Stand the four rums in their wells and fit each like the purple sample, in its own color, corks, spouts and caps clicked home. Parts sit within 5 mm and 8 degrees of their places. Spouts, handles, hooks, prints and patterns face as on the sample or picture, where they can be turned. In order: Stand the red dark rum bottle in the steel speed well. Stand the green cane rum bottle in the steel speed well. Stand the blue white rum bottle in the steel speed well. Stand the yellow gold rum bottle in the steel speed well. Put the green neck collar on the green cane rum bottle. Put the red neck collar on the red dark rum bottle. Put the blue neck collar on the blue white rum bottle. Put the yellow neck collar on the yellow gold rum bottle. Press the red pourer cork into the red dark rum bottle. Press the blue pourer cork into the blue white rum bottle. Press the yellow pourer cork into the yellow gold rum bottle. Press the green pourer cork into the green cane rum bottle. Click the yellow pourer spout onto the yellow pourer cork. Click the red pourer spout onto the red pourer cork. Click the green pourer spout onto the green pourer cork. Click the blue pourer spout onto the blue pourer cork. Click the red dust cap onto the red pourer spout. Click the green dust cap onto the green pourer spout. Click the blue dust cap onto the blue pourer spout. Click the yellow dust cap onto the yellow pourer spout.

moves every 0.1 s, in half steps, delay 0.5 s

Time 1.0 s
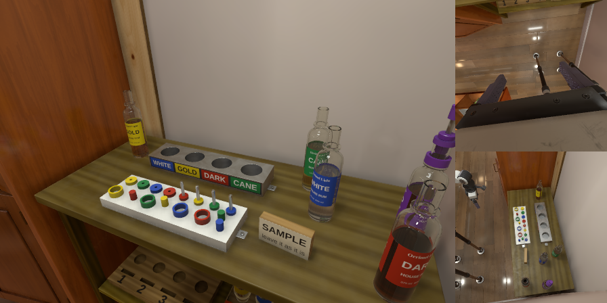C529 R408542326501600500595499468110e350501259

hold
B504502498
B513508495
B525516489
B537523484
B546528480
B552531478
B553532477
B551531478
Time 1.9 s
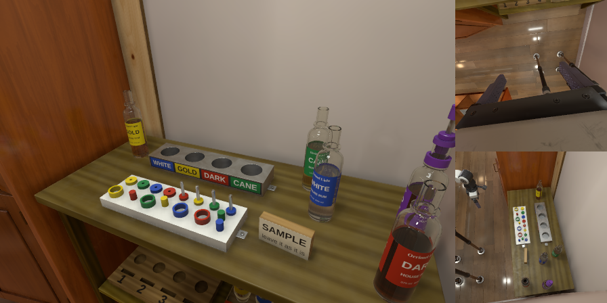C529 R409541329501600500594499467110e349501262

B545528481
B536522484
B525515489
B513508494
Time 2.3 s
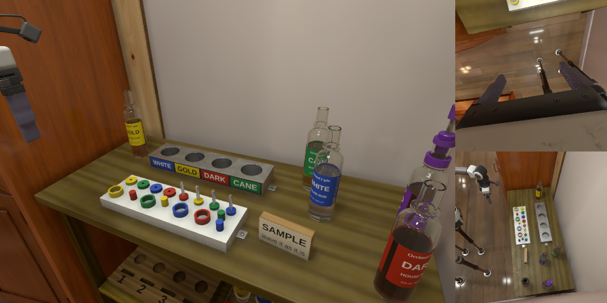C529 R412542352501600500592499461110e349501286

hold
hold
hold
hold
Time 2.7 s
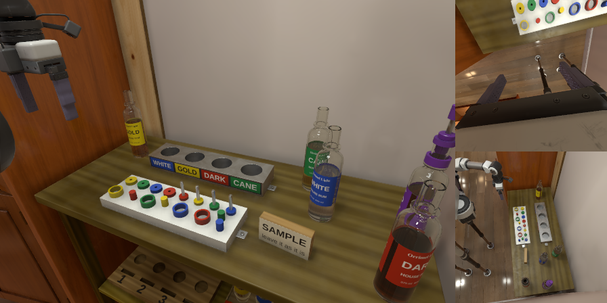C529 R416542373501600499590499456110e349501312

hold
hold
R515500496
R531500489500500502500
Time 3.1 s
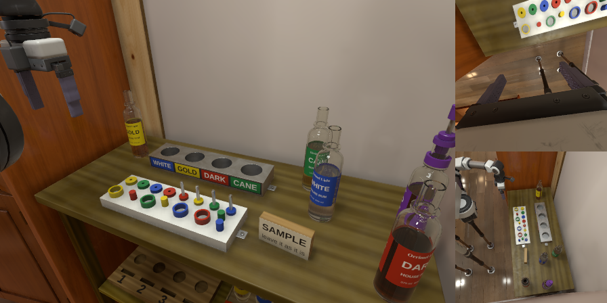C529 R416542375501600500590499456110e349501316

R554500482
R573500476
R592500472500496500500e528456557
R604500469500492500460e539444569
